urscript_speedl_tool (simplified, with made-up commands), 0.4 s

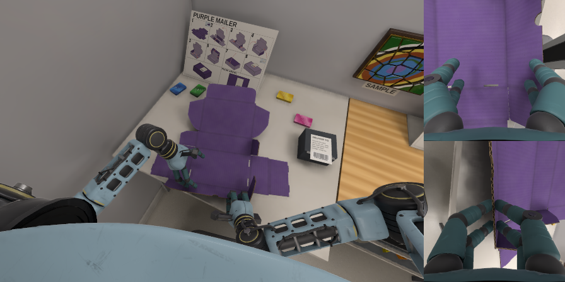R 77 648 158, -8 74 66, 16 -65 75, 0, tips 19 -7 131, 19 7 131, -19 9 130, -19 -5 130. L -64 632 258, 48 87 -10, -21 0 -98, 100, tips 19 58 131, 19 -58 131, -19 -58 131, -19 58 131. Base. Head 13 59. Camera 1513, 0 86 52, 100 0 0

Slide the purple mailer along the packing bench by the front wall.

right: speedl(in_tool([0.001, 0.001, 0.000, 0.00, 0.01, -0.01]), a=5)
right: rq_move(218)
right: set_thumb([0.000, -0.035, 0.005])
right: set_index([0.000, 0.039, 0.008])
right: set_middle([0.000, 0.040, 0.008])
right: set_ring([0.000, -0.040, 0.008])
left: speedl(in_tool([-0.001, -0.001, 0.000, 0.00, 0.00, 0.00]), a=5)
left: rq_move(27)
left: set_thumb([0.000, 0.000, 0.000])
left: set_index([0.000, 0.000, 0.000])
left: set_middle([0.000, 0.000, 0.000])
left: set_ring([0.000, 0.000, 0.000])
set_base([0.000, 0.000, 0.000])
set_head([0.00, 0.00])
